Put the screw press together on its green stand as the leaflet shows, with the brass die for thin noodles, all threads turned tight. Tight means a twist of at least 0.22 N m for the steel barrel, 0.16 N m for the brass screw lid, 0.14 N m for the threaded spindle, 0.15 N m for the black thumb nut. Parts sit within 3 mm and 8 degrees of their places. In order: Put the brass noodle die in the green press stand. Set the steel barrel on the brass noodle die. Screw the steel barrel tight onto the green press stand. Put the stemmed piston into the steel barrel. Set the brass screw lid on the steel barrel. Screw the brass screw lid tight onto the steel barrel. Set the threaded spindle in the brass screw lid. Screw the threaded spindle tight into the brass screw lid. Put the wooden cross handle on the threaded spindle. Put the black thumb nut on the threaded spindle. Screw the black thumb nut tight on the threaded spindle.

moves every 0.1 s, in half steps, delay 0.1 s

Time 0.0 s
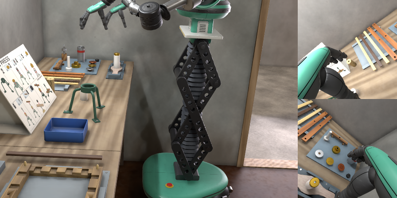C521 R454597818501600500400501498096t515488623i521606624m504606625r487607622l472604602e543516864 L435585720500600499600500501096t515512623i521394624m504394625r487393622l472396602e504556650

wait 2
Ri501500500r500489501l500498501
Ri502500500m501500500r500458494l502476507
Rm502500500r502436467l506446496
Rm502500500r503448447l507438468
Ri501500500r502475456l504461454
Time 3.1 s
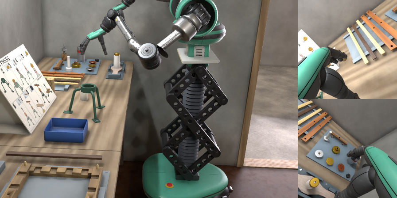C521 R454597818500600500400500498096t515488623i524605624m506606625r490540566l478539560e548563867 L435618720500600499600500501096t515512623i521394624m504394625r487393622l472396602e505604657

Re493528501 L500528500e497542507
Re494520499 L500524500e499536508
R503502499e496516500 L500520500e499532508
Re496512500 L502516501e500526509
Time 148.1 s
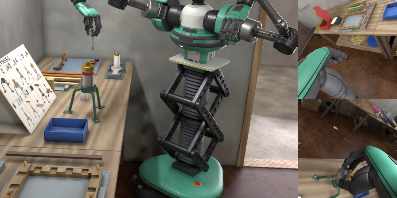C521 R439581664500600500583500445022t516527625i524566625m506562625r490543556l478542551e463549740 L580569603500600500565500576096t515512623i521394624m504394625r487393622l472396602e654575648

B501501500
B505505500
B513511500
B522518500
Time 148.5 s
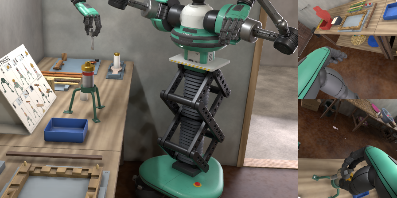C521 R439581663500600500583500445022t515527625i524566626m507563625r490543556l478542551e463549739 L580568603500600499565500576096t515512623i521394624m504394625r487393622l472396602e654575647

B529524500
B531526500
B529524500
B523520500
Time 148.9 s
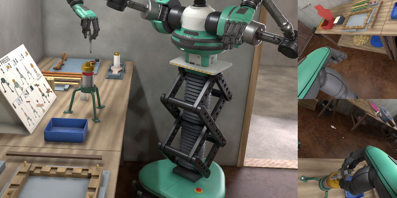C521 R439581645500600501583500445022t515527625i524566626m507563625r490543556l478542551e463549725 L579570585500600500565500576096t515512623i521394624m504394625r487393622l472396602e654575632

B515513499
B506505499
hold
hold
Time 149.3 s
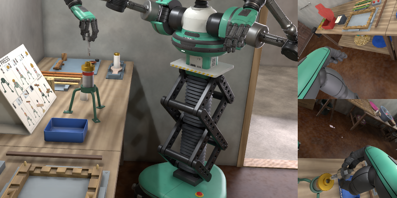C521 R439581638500600501583500444022t515527625i524566626m507563625r490543556l478542551e463549715 L579569577500600500565500576096t515512623i521394624m504394625r487393622l472396602e654575623

hold
hold
hold
R500506496
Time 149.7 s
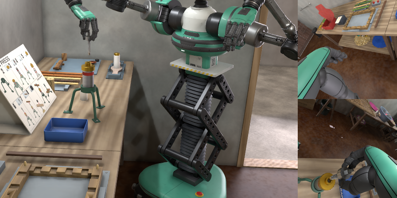C521 R439581639500600500583500444022t515527625i524566626m507563625r490543556l478542551e463549716 L579569579500600500565500576096t515512623i521394624m504394625r487393622l472396602e654575623

R498510495500502500500
R496516494498504499500
R498520495497504501500
R497524497
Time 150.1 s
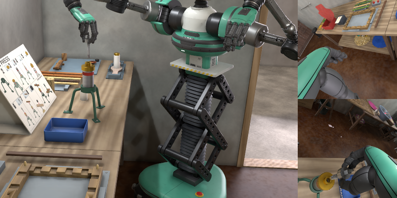C521 R439584638501600500582499443022t515527625i524566626m507563625r490543556l478542551e463551714 L579569579500600500565500576096t515512623i521394624m504394625r487393622l472396602e654575623

R499524497
R500522500
R501520503
R501514503
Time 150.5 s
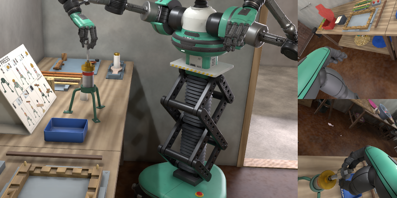C521 R438589637500600499582500443022t515527625i524566626m507563625r490543556l478542551e461553716 L579569578500600500565500576096t515512623i521394624m504394625r487393622l472396602e654575623

R500508500
hold
hold
hold
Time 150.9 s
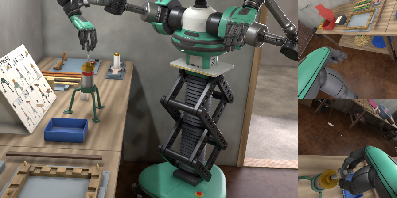C521 R438591638500600499582500443022t516527625i525566625m507562625r490543556l478542551e461554717 L579569579500600500565500576096t515512623i521394624m504394625r487393622l472396602e654575623

hold
R503498499500506500500t502514496i497490497m500498498
R503500499500514500500
R501500498500526500500m500498499
R500498500500542500500t502515496i499491498
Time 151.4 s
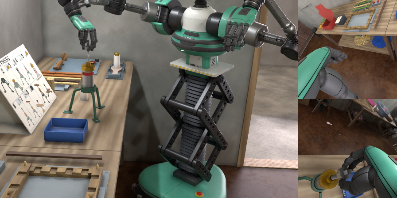C521 R438592638500600500579500439022t515526625i523565625m507562624r490543556l478542551e459553720 L579569579500600500565500576096t515512623i521394624m504394625r487393622l472396602e654575623

R500498500500568500500
R500498500498594499500
R502498501498600499500
R504498502498598499500e504454565
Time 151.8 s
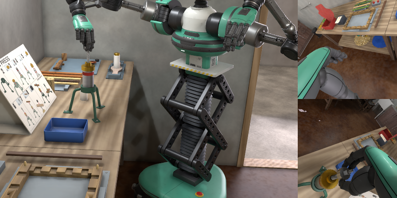C521 R438592638499600501550501413022t515526625i524565625m507561625r490543556l478542551e455550736 L579569579500600500565500576096t515512623i521394624m504394625r487393622l472396602e654575623

R504498500498594499500
R507498499498592499500e525436513
R508498497500592500500
R508498497500594500500t507515496e528452471
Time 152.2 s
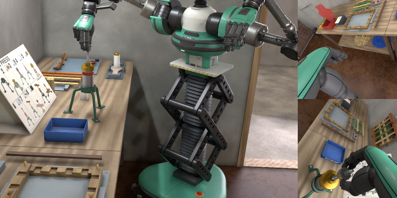C521 R438592639500600500471500404022t512526624i524564625m507562625r490543556l478542551e457539746 L579569579500600500565500576096t515512623i521394624m504394625r487393622l472396602e654575623

R508498497500600500500e515486456
R509498495500606500500
R507500494502612501500
R508498492502618501500t509515496m500496498e542492394
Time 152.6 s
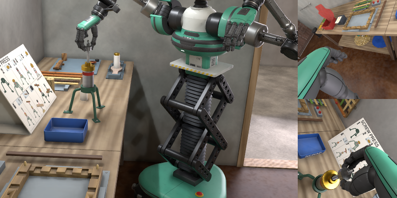C521 R438592640500600499414500448022t512527624i524565626m507563625r490543556l478542551e462533738 L579569579501600500565500576096t515512623i521394624m504394625r487393622l472396602e654575623

R508498491503620499500e539520386
R508500491501618498500e546530385
R507500490501616498500t510514497i498491497
R507500490503596499500
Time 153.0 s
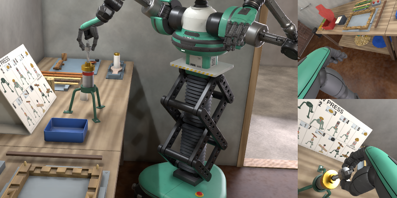C521 R439592640500600500406500533022t512527624i524565626m507563625r490543556l478542551e470535716 L579569579500600500565500576096t515512623i521394624m504394625r487393622l472396602e654575623

R507500490503552499500
hold
hold
R501500492498494499500t506510497i499490497
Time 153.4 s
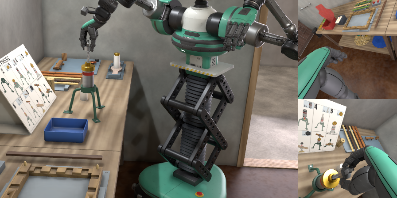C521 R440592639500600501429499570022t515529624i523567626m507565625r490543556l478542551e476541704 L580569579500600500565500576096t515512623i521394624m504394625r487393622l472396602e654575623

R501500492498486499500t502504499i500496499m500498499
R500498491498470499500t499500500i500501500m500501500
R498496490501452498500t499499500i500501500
R496496494501422498500t500498500i500501500m500501500e469466565
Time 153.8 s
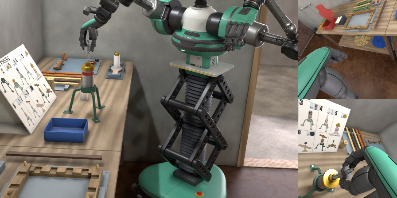C521 R439592639499600500422500562024t515528624i523569626m506566625r490543556l478542551e474539707 L580569579500600500565500576096t515512623i521394624m504394625r487393622l472396602e654575623

R497496497501396498500t500498500i500502500m500500499
R500496500500384500500t501496500i500504500m500502499
R502498501500382500500t500496500e451502603
R502498501500382500500
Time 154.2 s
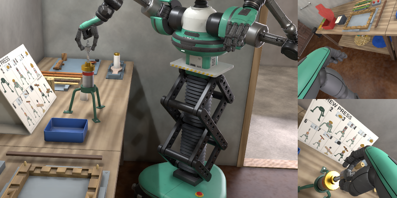C521 R439591638500600500400500497030t515525625i523571626m506569625r490543556l478542551e465534725 L579569578500600500565500576096t515512623i521394624m504394625r487393622l472396602e654575623

R500498500500384500500r500500501l500500501
R500502500500392500500i500499500r500499504l501498503e467542566
R498500499500398500500t500501500r500497505l501497504
R498500499500402500500i500498500r500498506l500499503
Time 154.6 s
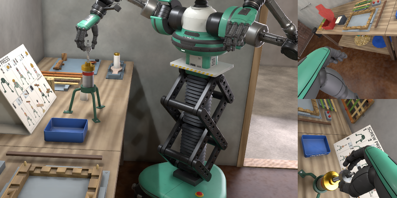C521 R439591638500600501436501423035t514522624i523573626m506571625r490542557l478542552e457540742 L579569579500600500565500576096t515512623i521394624m504394625r487393622l472396602e654575623

R498500499498402499500r500500504l500500502
R498500499498400499500t500501500r500501503l500500502e481578474 Le500498500
R496502498500396500500r500500502
R498506499501394498500t500502499l500500502
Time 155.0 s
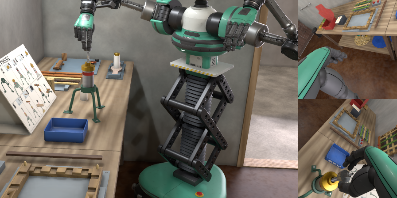C521 R439591638499600500495500400035t515521625i523571626m506571625r490541563l478540555e453553743 L579569579500600500565500576096t515512623i521394624m504394625r487393622l472396602e654575623

R503502497501400498500
R504504500501412498500t500501500l501500501
R504502500501428498500
R504502502503458499500
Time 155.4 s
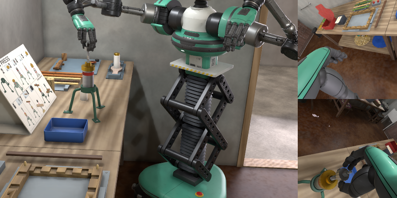C521 R439591638499600499570500429033t515522624i523571626m506571625r490540564l478540558e456559725 L579569578500600500565500576096t515512623i521394624m504394625r487393622l472396602e654575623

R504502502
hold
R502500501501500498500
hold
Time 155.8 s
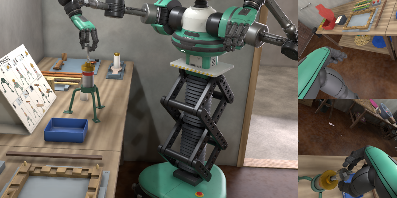C521 R439591638499600500582501443034t515522625i523571626m506571625r490540564l479540558e460559717 L579569578500600500565500576096t515512623i521394624m504394625r487393622l472396602e654575623

hold
hold
hold
R501500503
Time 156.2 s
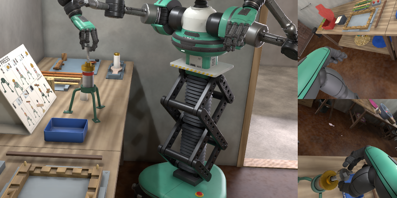C521 R439591638500600500582500443034t515522625i523571626m506571625r490540564l479540558e460559717 L579569578500600500565500576096t515512623i521394624m504394625r487393622l472396602e654575623

hold
Rt500502499
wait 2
Rt501501500i500497500r500500502l500499502
Rt501500500i500493499m500496500
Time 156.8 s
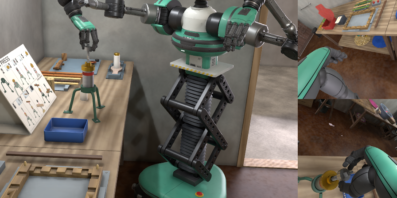C521 R439591638500600500582500443033t515522624i523571626m506571625r490540564l479540558e460559717 L579569578500600500565500576096t515512623i521394624m504394625r487393622l472396602e654575623

Rt500499500
Ri500494499m500496500
Ri500496500m500496500
Rm500496500
Ri500502500m500496500
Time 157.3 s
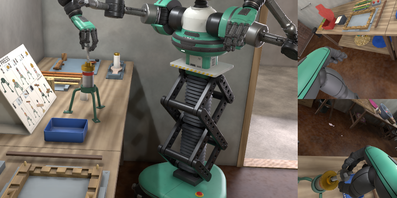C521 R439591638500600500582500443028t515521624i524563625m506565625r490540566l479539560e460559717 L579569578500600500565500576096t515512623i521394624m504394625r487393622l472396602e654575623

R499498502m500496500
Rm500496500
Rm500496500
Rt501503500i500499500m500499500
Rt501507500i500497500m500498499r500500498l500501498
Rr500500497l501500497
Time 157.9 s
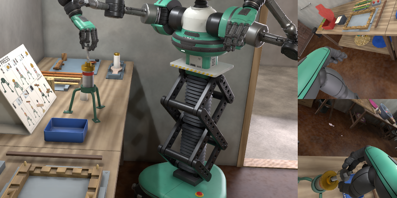C521 R439591638500600500582500443027t515521624i524565625m506561626r490540566l479539560e460559717 L579569578500600500565500576096t515512623i521394624m504394625r487393622l472396602e654575623

R499500502500510500500t500507499i500497499m500496498l501500497
R500500500500526500500t500507499i499496499m500495498r500500497l501500497
R499500502500554500500t501509498i499496499r500500497
R499498502500584500500i499496499m499494498l500500498e464496602
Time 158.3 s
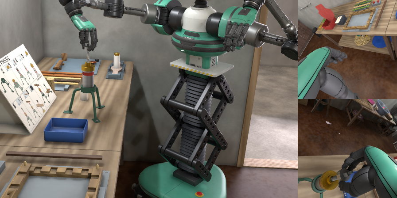C521 R439591638500600501577500436024t514523624i524563625m507561625r490540563l479539556e458559721 L579569578500600500565500576096t515512623i521394624m504394625r487393622l472396602e654575623

R499498502498598499500t502510498r500500497l500501498
R501500503498602499500t503511498i499495499l500501498
R502498501498604499500t503513497i499494498m500493497r500501497l500501498
R504498502498602499500l500501498e503460538
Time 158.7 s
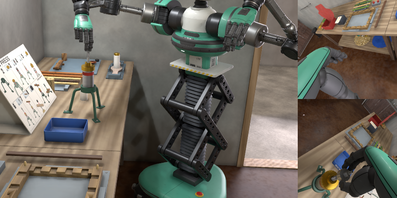C521 R439591638500600501519501402023t513524624i523563625m506561625r490540560l479540554e452558740 L579569579500600500565500576096t515512623i521394624m504394625r487393622l472396602e654575623

R504498500500602500500r500501498
R506498501500606500500t504513497
R507498499499608502500
R507498499500608500500r499501499l500501499e522464440
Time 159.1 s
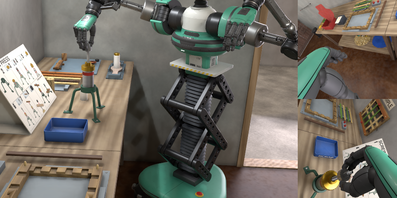C521 R438592639501600500445501417023t513525624i523563625m506561625r490541557l478541552e453550744 L579569579500600500565500576096t515512623i521394624m504394625r487393622l472396602e654575623

R506498496500608500500
R506498496502608501500e537472409
R506498496502608501500t506512497r500501499
R507500494502608501500
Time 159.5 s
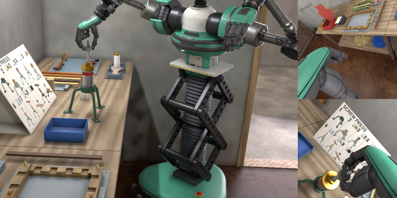C521 R438592639501600499402501482023t513525624i523563625m506561625r490542556l478542551e459543730 L579569579501600500565500576096t515512623i521394624m504394625r487393622l472396602e654575623

R507500494502608501500e556506396
R507500494503610499500e570510395
R506500492501588498500e563516412
R506500492500546500500
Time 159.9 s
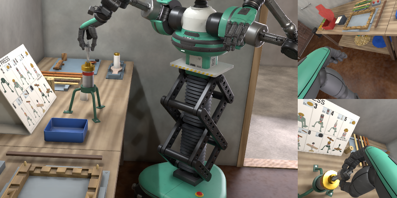C521 R439592640500600500419500559023t513525624i523564625m506561625r490543556l478542551e470544709 L579569579500600500565500576096t515512623i521394624m504394625r487393622l472396602e654575623

hold
R502500495t505510498i499491498
hold
R501500492500496500500t502506499i499495499m500495498
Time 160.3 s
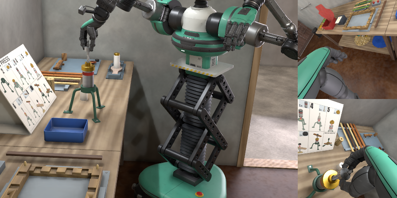C521 R439592640500600500433500574023t515526624i523565625m506562626r490543556l478542551e474546704 L579569579500600500565500576096t515512623i521394624m504394625r487393622l472396602e654575623

R501500492500492500500t500501500i500499500m500499500
R501500492500480500500t500499500i500501500m500501500
R501500494501464498500t500498500i500501500m500501500
R501500494501442498500t500497500i500502500m500501500
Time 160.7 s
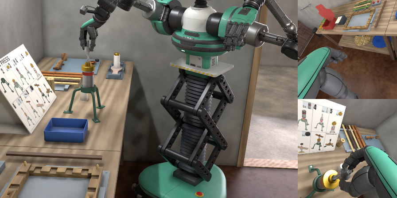C521 R439592639499600500428500569025t514525624i524566626m506564626r490543556l478542551e473545705 L579569579500600500565500576096t515512623i521394624m504394625r487393622l472396602e654575623

R500500496500416500500t500497500m500501500e460472572
R501498498500400500500i500502499m500501499
R500498500500396500500t500501500
R500498500500396500500t500501500
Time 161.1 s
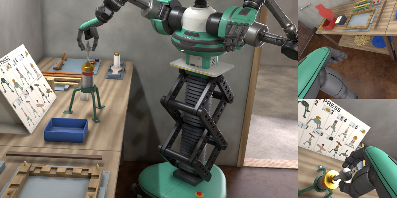C521 R439592638500600500402500519031t514522624i524568626m506568626r490543556l478542551e464540719 L579569578500600500565500576096t515512623i521394624m504394625r487393622l472396602e654575623

R501498498500396500500e463514589
R500498500500396500500
R500498500498396499500i500501500r500500501
R499500502498398499500m500502500r500499502l500499501e479534554
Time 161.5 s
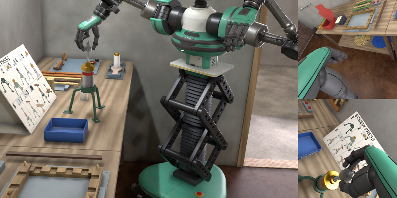C521 R439592638500600501417501444031t514523624i524569625m506568625r490543556l478542551e456544738 L579569578500600500565500576096t515512623i521394624m504394625r487393622l472396602e654575623

R497500501500400500500m500503500r500497503l501497503
R498498499500400500500r500498505l501498505
R498502499501402498500
R496502498499402497500r500500503
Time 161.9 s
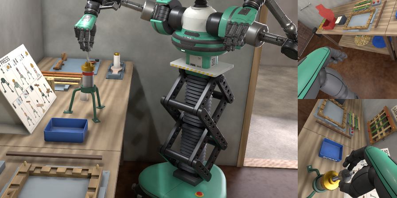C521 R439592638499600501469501405032t514523624i524570625m506570625r490540558l478540553e453551745 L579569579500600500565500576096t515512623i521394624m504394625r487393622l472396602e654575623

R499502497499398497500t501500501r500500502l500500502
R501502498500398500500e514516417
R503502499500406500500
R503500499500414500500t500501500
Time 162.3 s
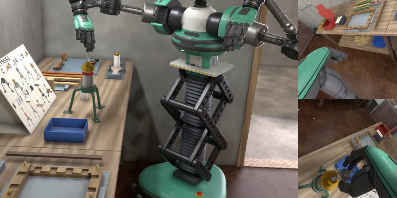C521 R439592638499600500551500414033t515522625i524570625m506571625r490540563l478540557e453558734 L579569579500600500565500576096t515512623i521394624m504394625r487393622l472396602e654575623

R504502502501440498500
R504500502503474499500r500500501
hold
hold
